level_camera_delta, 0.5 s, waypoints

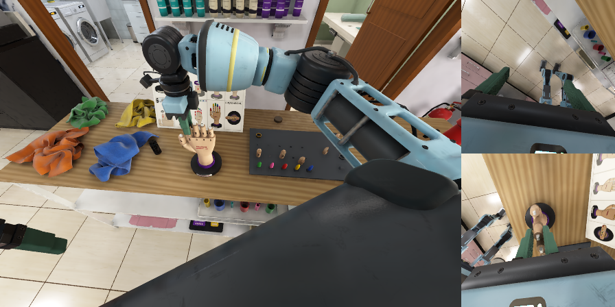R -132 320 362, 0 100 0, 6 0 100, 20. L -329 281 14, 0 100 0, 91 0 41, 110. Base. Head -24 51. Camera 1313, 0 78 63, 100 0 0

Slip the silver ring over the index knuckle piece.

R500474500500500500504 L500500500
